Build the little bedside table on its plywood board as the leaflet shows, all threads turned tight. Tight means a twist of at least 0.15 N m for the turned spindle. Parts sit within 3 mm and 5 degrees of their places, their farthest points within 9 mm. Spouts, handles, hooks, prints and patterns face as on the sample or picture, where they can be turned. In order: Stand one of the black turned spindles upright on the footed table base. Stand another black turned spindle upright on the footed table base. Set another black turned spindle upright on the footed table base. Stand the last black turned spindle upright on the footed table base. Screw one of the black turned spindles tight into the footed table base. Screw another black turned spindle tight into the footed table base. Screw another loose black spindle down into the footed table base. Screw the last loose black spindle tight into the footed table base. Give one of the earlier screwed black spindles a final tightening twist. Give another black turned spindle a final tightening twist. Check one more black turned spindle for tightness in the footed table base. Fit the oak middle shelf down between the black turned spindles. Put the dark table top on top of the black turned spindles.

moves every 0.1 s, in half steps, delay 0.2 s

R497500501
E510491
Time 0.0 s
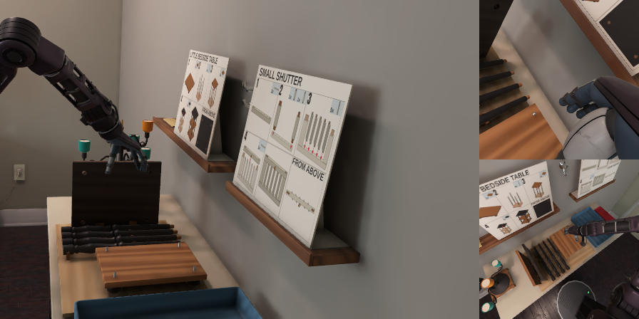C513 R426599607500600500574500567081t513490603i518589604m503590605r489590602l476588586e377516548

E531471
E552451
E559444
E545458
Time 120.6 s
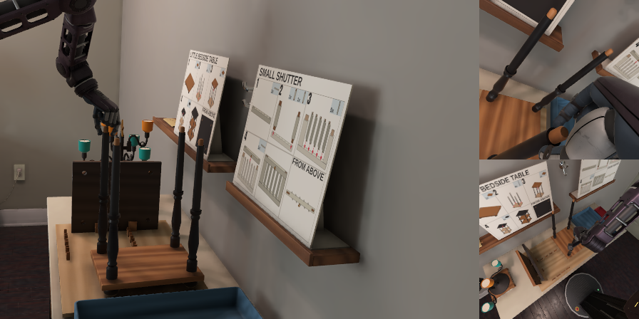C513 R412574608500600500600500500011t512523605i513557605m505537555r492534550l482533545e404486559

R498500501500384500500t501504501i500498501m500500507r500500506l500500505e521550379
R498500501500384500500t501505500e509538401
R498500501502388501500t501506500i500496500
R498498501504422501500t501506500i500499500e491482479
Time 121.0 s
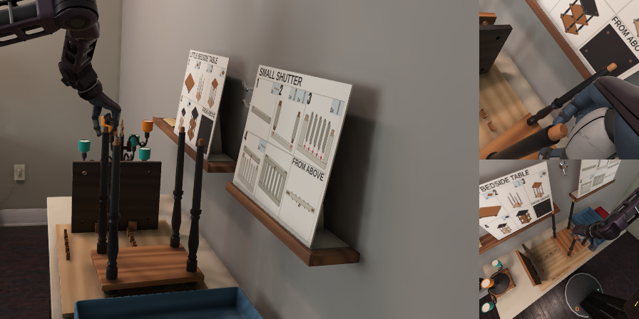C513 R412574608499600499572501570012t512522605i513557605m505536559r492534552l482533547e411495536

R499496504t500505500
Rt500501499i500497499e502510492
Rt501506498i501491498r500500499l501500499
R498500501500502500500t501511496i501487496m500500497r500500497l501500498e505520491
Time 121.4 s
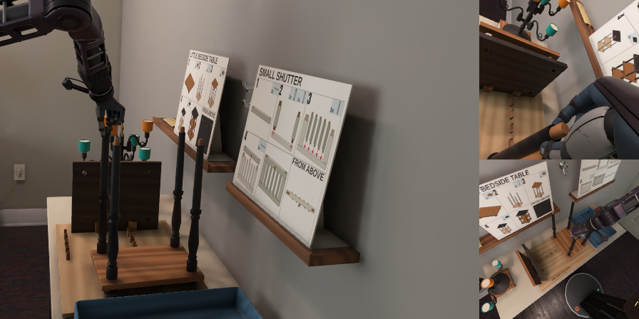C513 R412574608499600500526500597007t513527605i513557606m505537562r492534556l482533550e410494529

R498498501500506500500t501514495i502485496e504522485
R496500501498536499500t501514495l501500498e511544484
R496500501498578499500i502487496m500500497r500500498l500500498
R499498502501608498500r500500498
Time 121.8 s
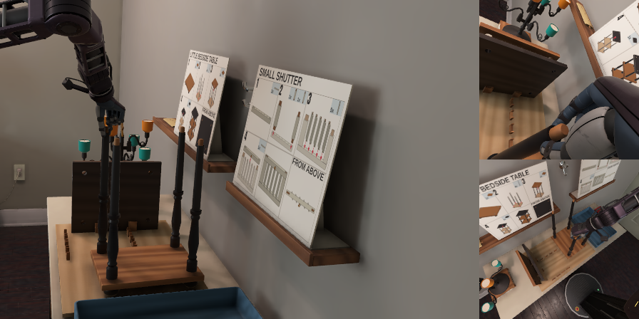C513 R412574608499600500527500596005t513528604i513554605m505537560r492534554l482533549e411497527

R499498502501616498500m500500497r500500498l500500498e510510569
R499498504501616498500e494462609
R499498504500616500500m500500498r500500498l500501498e478430629
R499498502498616499500e457416639
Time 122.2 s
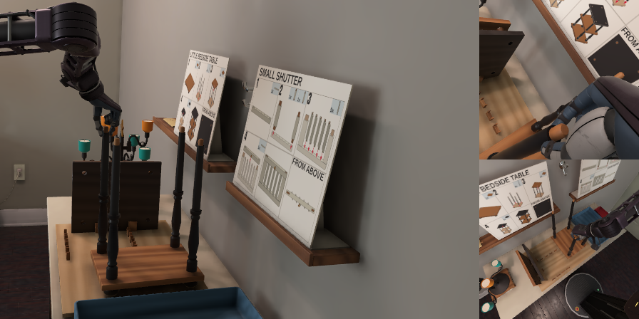C513 R412574608499600500577501563005t512528604i513554605m505537557r492534551l482533546e413505532

R500498500498616499500t503514495m500500498r500500498l500501498e440418639
R501498498499618498500e433436627
R502498501499616498500
R500498500498584499500i502489497m500501499r500501499l500501499
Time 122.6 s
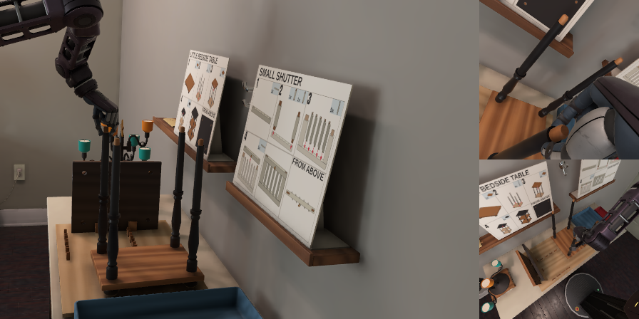C513 R412575608499600501600501491005t512527604i513553605m506537555r492533549l482534544e407491558

R501498498500540500500
hold
hold
Rt504515495m500500499r499501499
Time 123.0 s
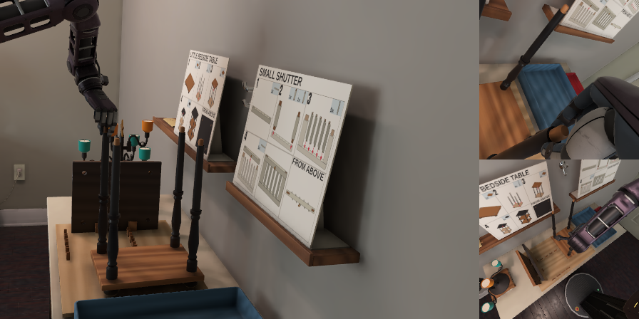C513 R412574608500600500579500439006t511527604i513553605m506538553r492534548l482535543e401489570

Rt502509498i500493498r500501500
R502500501500496500500t500502500i500499500m500500501r500500501
R502500499500480500500t500498500i500502500m500500501r500499500e495486495
R501500498500442500500t500497500i500504500
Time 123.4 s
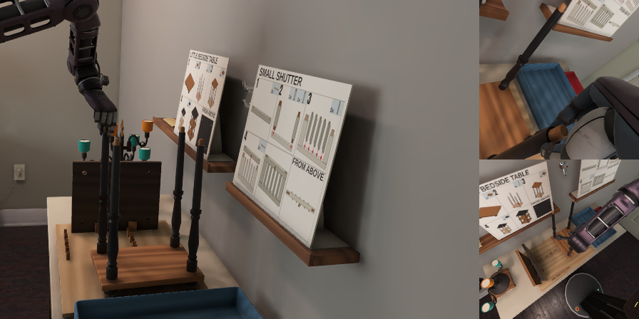C513 R412574608501600500579500439006t512526604i513553605m506538553r492535547l482535543e401489570

R498500499500406500500t501495499i500506500m500500501r500500501l500499501e504468457
R496500499499386502500t501496499m500499504r500500503l500500502e528492423
R496498499499384502500m500499506l500499503e547524391
R496500499501384502500t501499500m500499506r500499505l501498503e553548371
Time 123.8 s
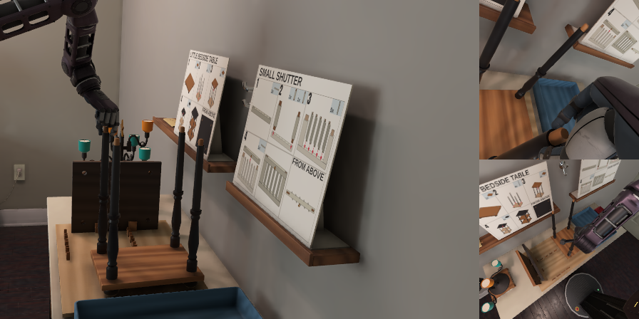C513 R413575608501600500595499469013t511522605i513556605m506538554r492534548l482535543e401486567

R498500499502384501500m500500505l501499504e538546372
R498500501502384501500i499500500r500500504l500500503e527546375
R496500501501386498500t500505500i499495500l500500503e514544390
R496500501500386500500e504526420
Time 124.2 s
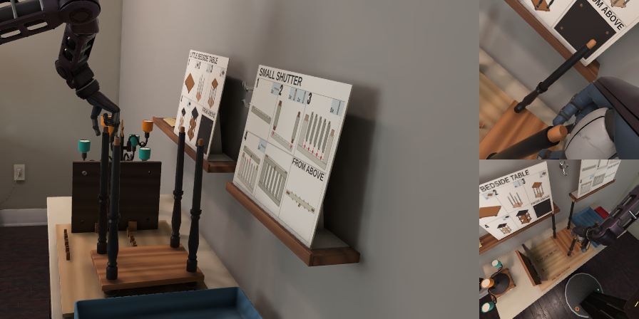C513 R412575608499600500589501545016t512519604i513559605m506536560r492533553l482533547e409491545

R498498501502400501500i500494500
R501496504504440501500t500503500i500499499
Rt500503500e498496493
hold
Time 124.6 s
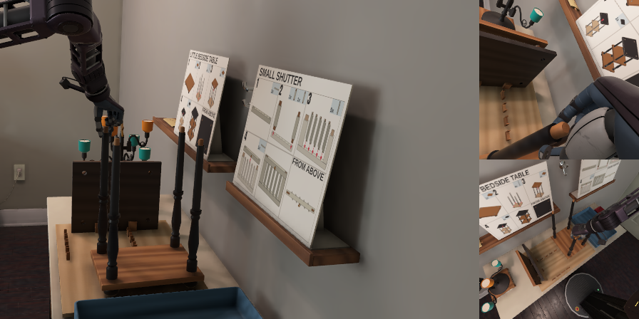C513 R412575607499600499535501594011t513524604i512557606m506537562r492534555l482533550e410495529

R498498499500502500500t500503500e504518487
R498500499500504500500t500501500i500499500e505520491
R498500501500516500500t500505499i501494499m500500499r500500499l500500499e508534486
R496502501498552499500t501510497i502489497m500500497r500500497l500500498
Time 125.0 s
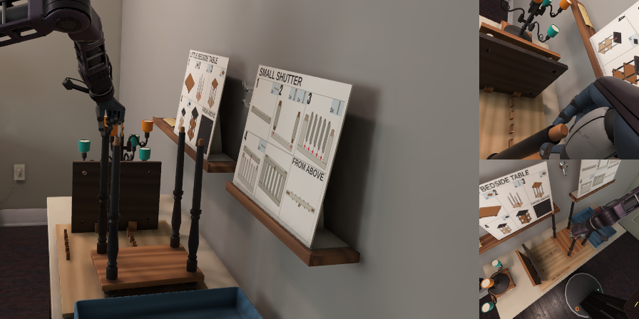C513 R412574608499600500525500597008t513526604i512556605m506537562r492534555l482533550e410495528

R498500501498590499500t501511496i502488496
R499498502501612498500t502511496i502488496m500500497l501500498e514534547
R497498503502616499500m500500497r500500498l501501498e506500583
R497498503501616498500i501489497r500500498e491454614
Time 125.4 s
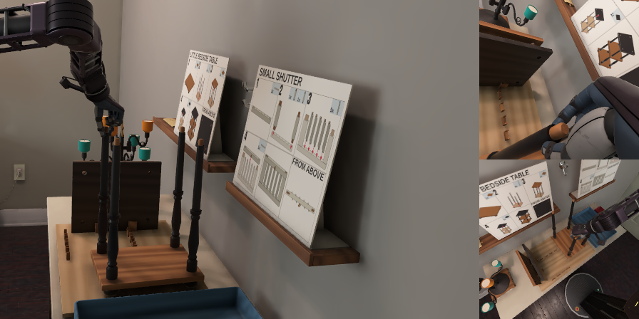C513 R412575608499600499554501584005t512528604i513554605m506537560r492534553l482533548e412503528

R499498504500618500500m500500497r500500498l500500498e467418638
R499498504498618499500t503511497r500500498l500500498e449410646
R499498502499618498500e434422637
R502498501497616497500t504513496m500500498r500500498l500500498e441454614
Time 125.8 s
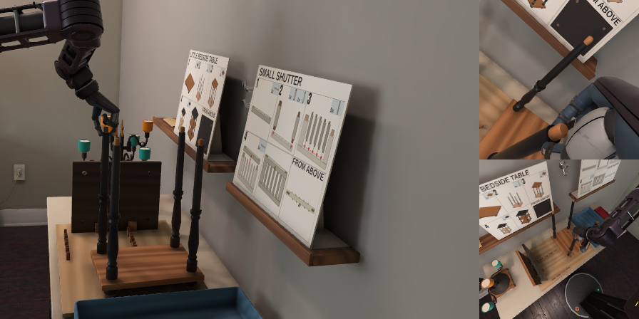C513 R412575608499600501597501523005t512527604i513553604m506537556r492534551l483534546e411497547

R502498501498604499500t503508498i501494499l500500499
R502498501500564500500t500502500i500499500m500500501r500500501l500500501
R502498499500512500500t500499500i500502500l500500501
R502498499500452500500t500497500i500504500m500500501e496478484
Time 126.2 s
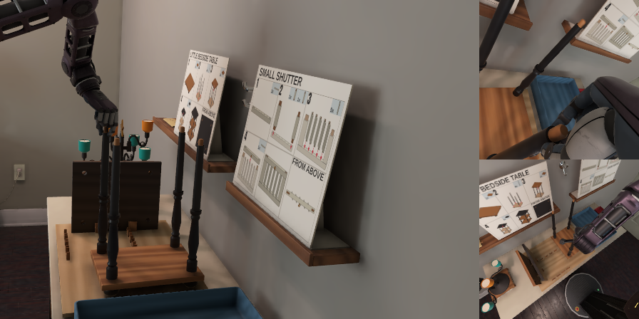C513 R412575608500600500586500449006t512527604i513553605m506537554r492534549l482534544e401488569

R500498500500410500500
R496500499500388500500i500501500e522488427
R496500499499384502500e547526391
R498500499499384502500t500499500m500500501e549536379
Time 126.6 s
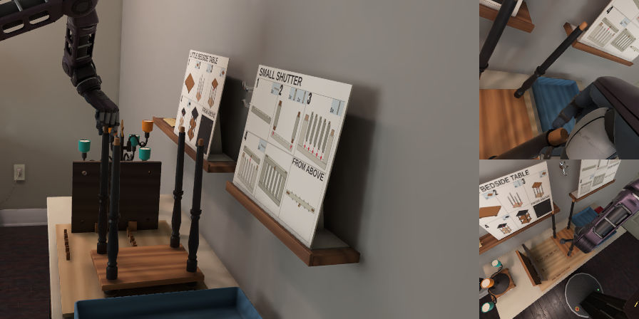C513 R413574608501600501594500467012t511522604i513556605m506537555r492534550l482534545e401486567

R500500500502384501500t501498500i500501500m500500504r500500502l500499502e540544372
R498500501502382501500t501497500i500502500m500500505r500500503l500499503e527546373
R496500501502384501500t502505500i500497500m499500506r500500505l500499505e516546384
R496500499500386500500t501505500i500497500e504526412
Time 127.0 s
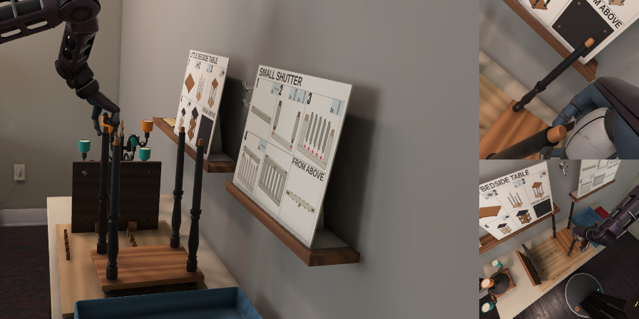C513 R413575608499600500590501543012t511522604i513556605m506537556r492534550l482533545e409491546

R498498501502398501500
R499496504502434499500t500504500i500502500m500500501e494484486
hold
Rt500503500i500501500e503514488
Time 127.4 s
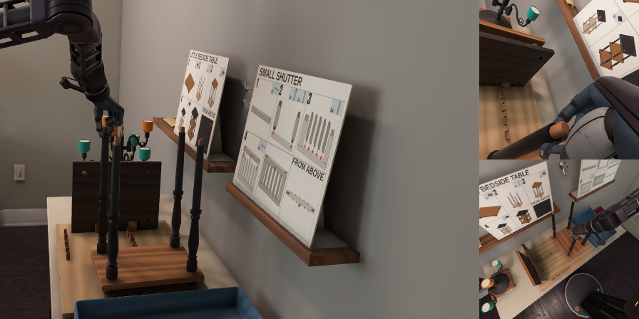C513 R412575607499600499537501593009t513526604i513557605m505537562r492534555l482532550e410495529

R498500499500502500500t500503499i500496499
Rt501507497i501491498m500500498r500500498l501501498e505520491
R497500503499512502500t501512496i501487497m500500497l501500498
R497500503499550502500i502488497r500500497e511548489
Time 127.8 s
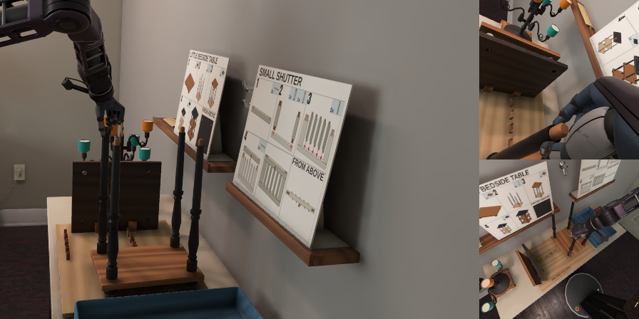C513 R412574608500600500526500597007t513527604i513557605m505537562r492534555l482532550e410496528

R498500501500588500500m500500497l500500498
R499498502501612498500m500500497r500500498e515542542
R499498504501616498500t503511496r500500498l501500498e508502581
R499500504501616498500m500500497r499500498l501500498e490454616
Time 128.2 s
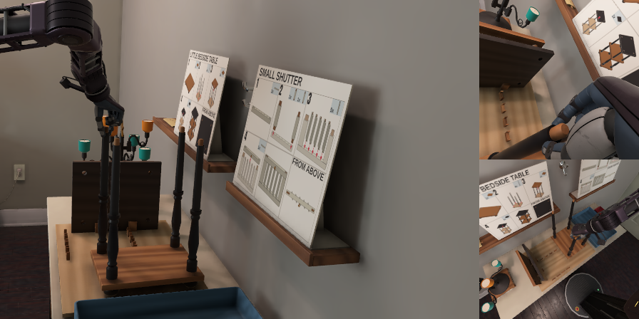C513 R412575608499600500552501585005t511528604i514555605m505537559r492534553l483533548e412503527

R499500504498616499500e470424635
R499498502498616499500t503512496m500500498r500500498l500500498e450414642
R502498501498616499500m500500498r500501498e436422638
R502498499499618498500e438448618
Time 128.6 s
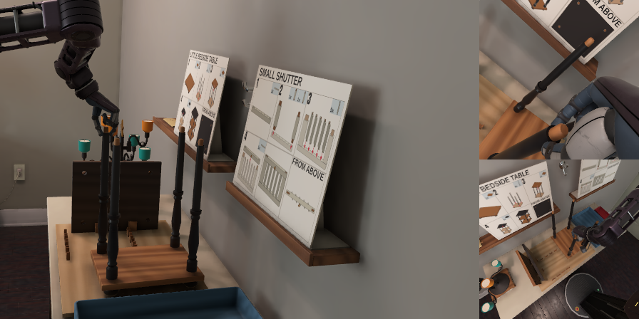C513 R412575608499600501597501524005t512528604i514554605m505537556r492534550l483533546e411498547

R502498501499608498500
R502498501498572499500t504512496i500492497m500501499r500501499l500501499
Rt504514496
hold
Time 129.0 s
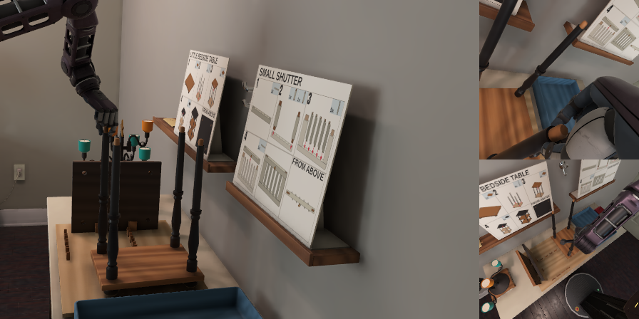C513 R412575608501600501587500451005t511527604i514553605m505537554r492534549l482533544e401488569

Rt505513496i501492498r499501499l500501499
Rt505512496i501493498
Rt502506498i501496499r500500499
R502500499500498500500t499500500i500500499r501499501l500499501
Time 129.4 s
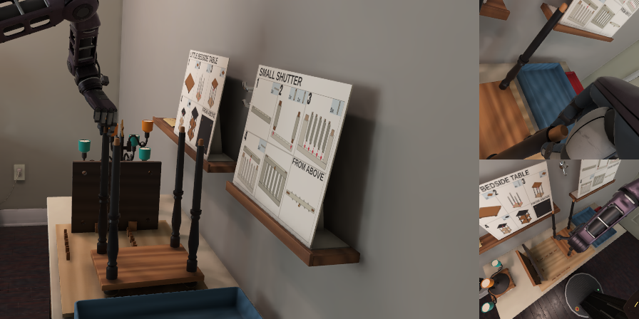C513 R412574608500600500579500439006t512527604i513553604m505538553r492535548l482534543e401489571

R502500499500470500500t499498500i500502500e496484491
R502500501500428500500t499497500i499504500
R500500500500398500500
R497500497499386502500i500499500e535502412
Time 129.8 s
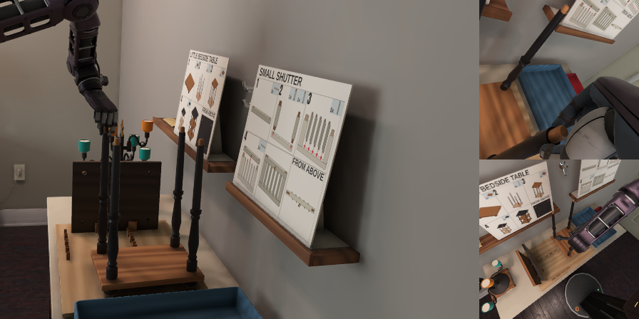C513 R412575608501600500583500444009t512524604i513554604m505538553r492535548l482534544e401488570

R496500499501384502500i500498500e549530385
R498500499502384501500t500498500i500499500m500500501e549548370
R498500499502382501500t501497500i500502501m500499504r499500503l500500502e537548369
R496498499500384500500t501500500m500499506r499500506l501499506e522544377
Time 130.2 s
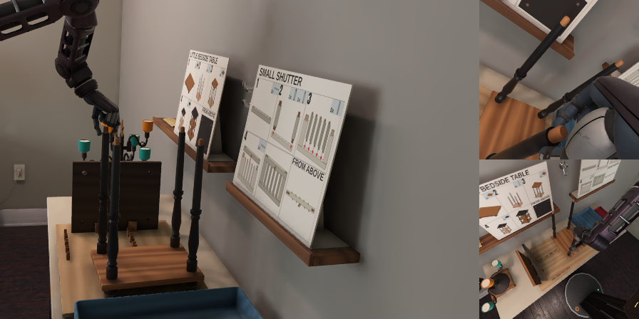C513 R412575608499600500599501513011t511522604i513555604m505538553r492535548l482533544e406488555

R496500501500384500500t501505500i500498501m500499508r499499507e511538393
R498500501502384501500i500496500e497508435
R499498504502410501500t500505500i500495500r500500502
R501496504504454499500t500504500i500500499e494486490
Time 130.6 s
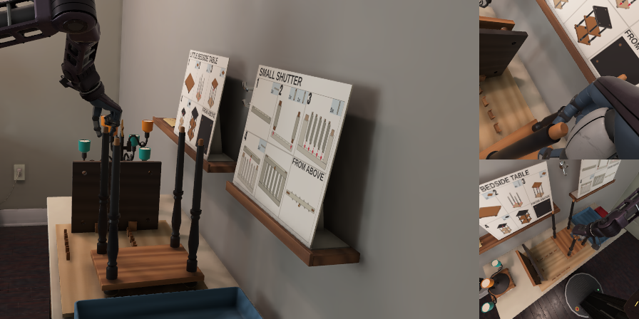C513 R412575608499600499561501579012t512522604i513557605m505536559r491534554l482532549e411496533

Rt500504500e501508490
Rt501500500i500497500e504518485
R498500499499502502500t501505498i501491499m500500499r500500499
R498500501t501510497i502486497m500500497r500500497l500500498e505516491
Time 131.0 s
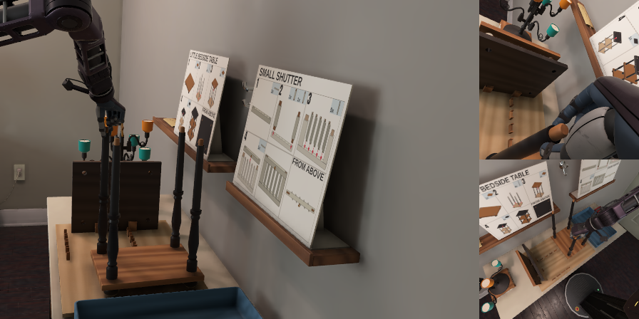C513 R412575608500600500525500597007t512526605i513556605m505536562r491534556l482532550e410495529

R497502503498528501500t501512496i503485495e511542484
R496500501498570499500t501512496m500500497l501500498
R498500499501604498500t502513496m500500497r500500498l501501498
R498498501501618498500i501486496r500500498e511520563
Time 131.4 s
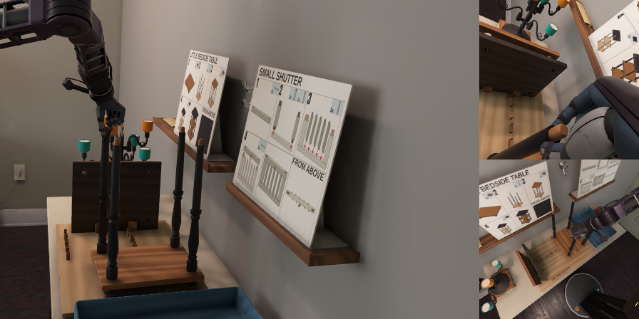C513 R412575608499600500530501595005t512527604i513553605m505536560r492534553l482532548e411499527

R497498503501618498500m500500497r500500498l500500498e499474601
R496498505501618498500e482438630
R499500504499616498500m500500497r500500498l500500498e461416641
R499500502498616499500e444416642
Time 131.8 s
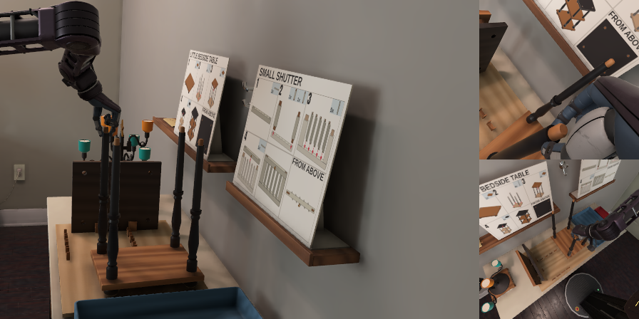C513 R412575608499600500586501551005t512527604i513553605m506536557r492534551l483533546e413503537

R500498500498616499500e435434627
R502498501499616498500t504512496i502488496m500501499r500500498e449472600
R502498501499590498500t502506498i501494498r500500499
Rt500501500i500501500m500500501r500500501
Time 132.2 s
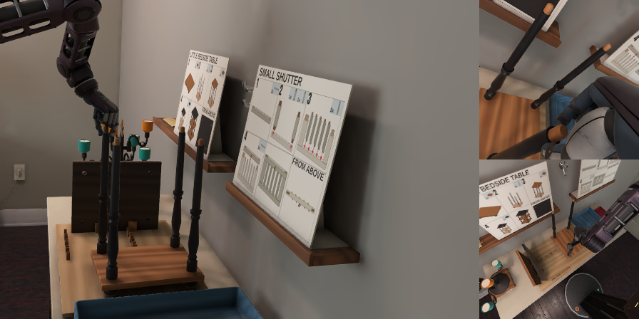C513 R412575608499600501597501476005t511527604i513552605m506536554r492534549l482533544e404489563

R500498500500486500500t500498500i500503500m500499501r500500501e496490499
R500500500500432500500t501497500i500505500
R498500499500398500500t502495500i500506500m500500502r500500502l500500501
R496500499499384502500t502495500m500500505l500500503e535504412
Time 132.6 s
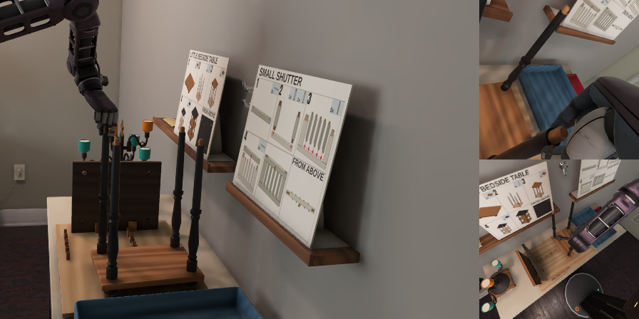C513 R413575608501600500583500444008t510524605i513553605m506537554r492534550l482533544e401488570

R496498499499384502500t502497500m500500505l500499503e549530385
R498500499502384501500t501499500m500500505r500500502e546542374
R498500499502384501500m500500504e534546370
R498500501502384501500t500502500i500499500r500500504l500500503e524552376
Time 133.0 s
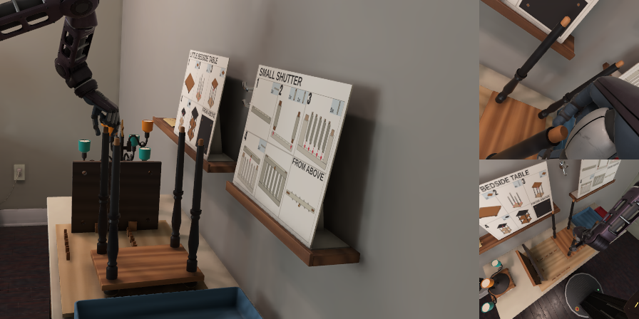C513 R412575608499600500599501513016t512519605i513559605m506536558r492534551l482533547e406488555

R498498501500386500500t500506500i500495500e513544394
R498500501500384500500
R499498504502410501500t500505500i500495500e491482474
R501496504504454499500t500504500i500499500
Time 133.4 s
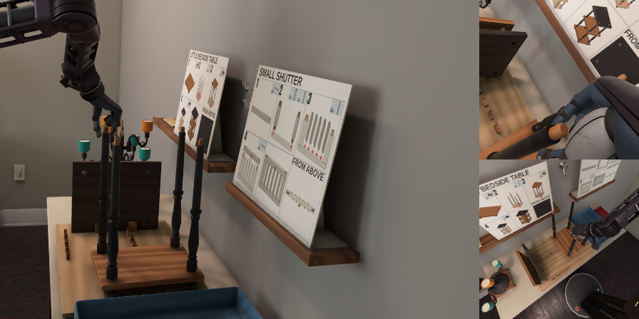C513 R412575608499600499561501579014t513521605i513558605m506536562r492533555l482532549e411496533

Rt500504500e500506492
Rt500504500
Rt500504499i500494499r500500499e504518493
R498500501500502500500t501508497i502489497m500500498r500500498l500501498
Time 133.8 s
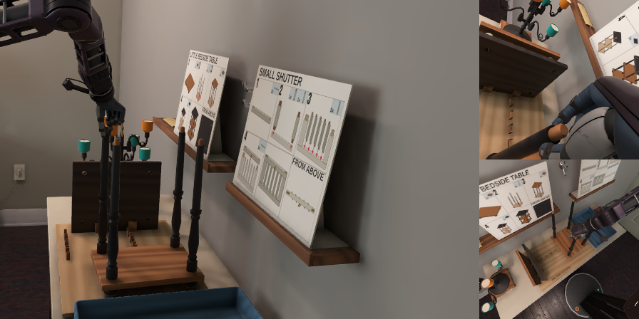C513 R412575608500600500525500597008t513526605i513556606m506536562r492534556l482532550e410495529

R497500503499530502500i502488497m500500497r500500497l501500498e509540482
R496500501498570501500t501508497l501501498
R498498501500604500500t501510497m500500497r500500498l501501498
R498498501501616498500t502511497i501489497m500500497r500500498l501500498e511522563
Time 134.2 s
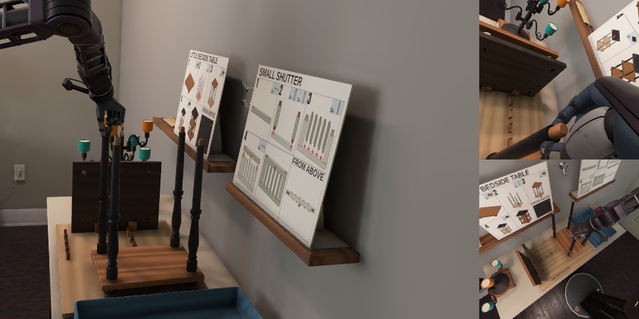C513 R412575608499600500531500595005t513527604i513554605m506536560r492534554l482533549e411499527

R497498503501618498500t502512496i501487496r500500498l500500498e501478600
R497498503499616498500t502513496i501486496m500500497r500500498l500500498e483438628
R499500504499616498500t503513496r500500498l500500498e460416643
R499498502499616498500i502487496m500500497r500500498e442416642
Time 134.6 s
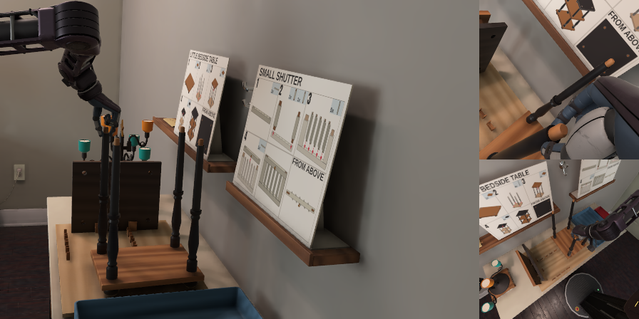C513 R412575608499600500586501550005t512527604i513554605m506536557r492534551l483533546e413503537

R500498500498618499500r500501498l500501498e435434627
R502498501500618500500e450470598
R502498501501590498500i502488496m500501499
R500498500500548500500
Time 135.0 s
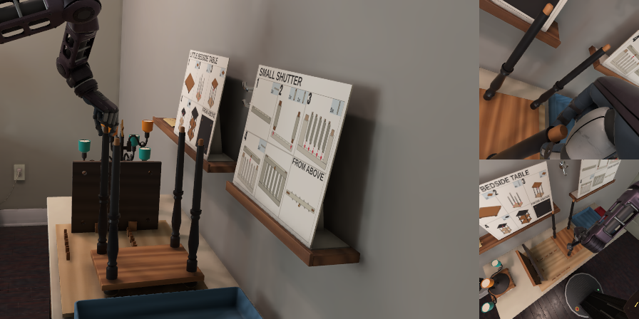C513 R412575608500600500597500476005t512526604i513553605m506536554r492534549l482533544e404489563

Rr499501499l500501499
hold
hold
R502500501500498500500t503510497i501492497
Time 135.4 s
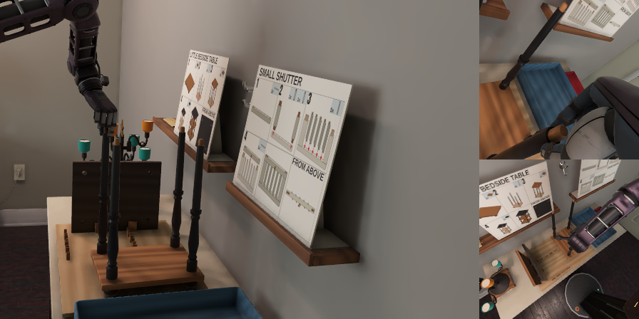C513 R412575608500600500579500439006t512526604i513552605m506537553r492535548l482535543e401489571

R501500502500490500500t501503499i500498499
R502500501500454500500t500499500i500501500e499482483
R500500500500414500500t500497500i500504500
R498500499500388500500t500495500i500506500r500500501l500499501e519482433
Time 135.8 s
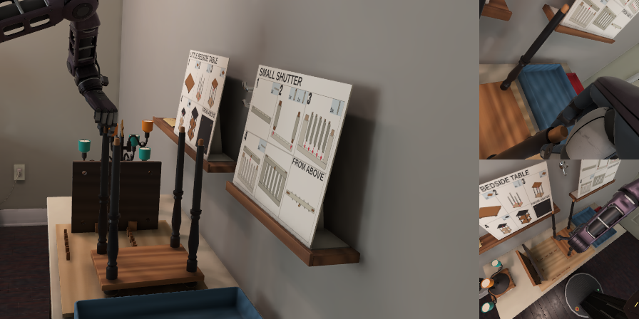C513 R412575608500600500582500443007t511525604i513553605m506537553r491535547l482535543e401489571

R496500499499384502500t501495500m500499504e546518396
R498500499501384502500t501497500m500499506r500499505l500498504e551536377
R498500499502384501500m499499507r500499504l500499503e544546371
R498500499502382501500m499500505l501499505e529544373
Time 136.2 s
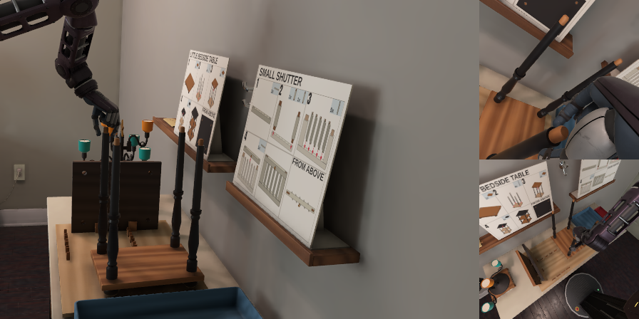C513 R412575608500600500599500511015t512520605i513558605m506537555r491535548l482534543e404487559

R496498501500384500500t500506500i499496500m500501504r500500504l501499504e518546383
R496500501500384500500e508534405
R498500501502390501500i500496500r500500503l500500502
R499498504504428501500t500505500e492482483
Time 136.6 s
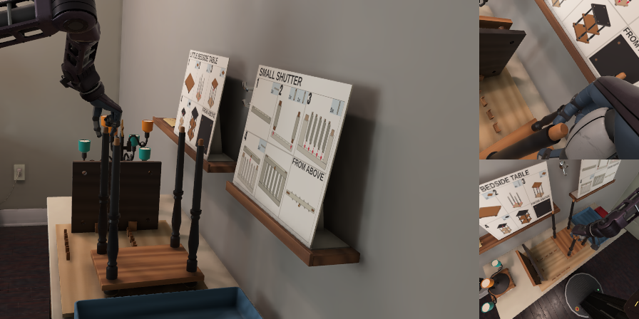C513 R412575608499600499563501578013t512522605i513558605m505536561r491534554l482533549e411495536

Rt500504500i501500500
Rt500504500e503512490
Rt501503499i500497499
R498500499500502500500t501508497i500491498m500500498r500500498l500500498e504518487
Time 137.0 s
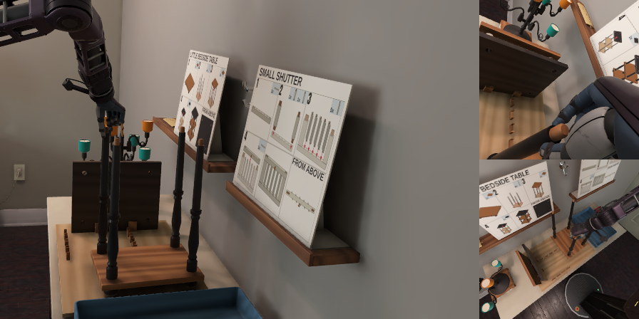C513 R412575608499600500526500597008t512526605i513556605m506537562r491534556l482533550e410494530

Rt502512496i502487497m500500497l501500498e503516488
Rt502513496i502487497r500500497
Rm500500497l501501498
Rt501513496i501488496r500500498
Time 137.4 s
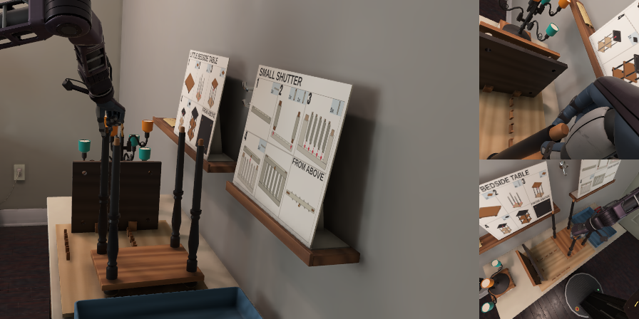C513 R412575608499600500526500596005t512528604i513554605m506537560r491534554l482533549e411497528

Rm500500497r500500498l500500498
Rr500500498l500500498
R498500501500512500500
R498500501500532500500m500500498r500500498l500500498
R498498501500548500500
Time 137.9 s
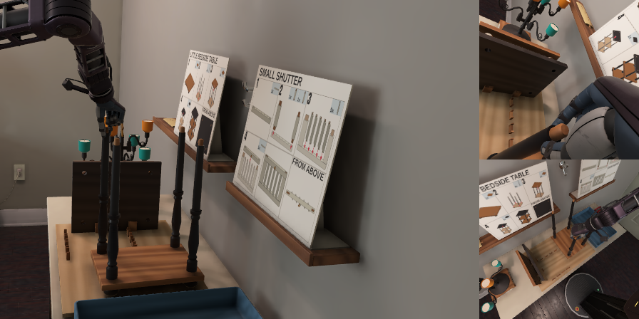C513 R412575608499600500527500596005t512528604i513554605m506537556r492534551l482533546e411498527

R498498501500556500500
R499498502500556500500m500500498r500501498l500501499
R499498504501556498500e506510531
R499498504501556498500
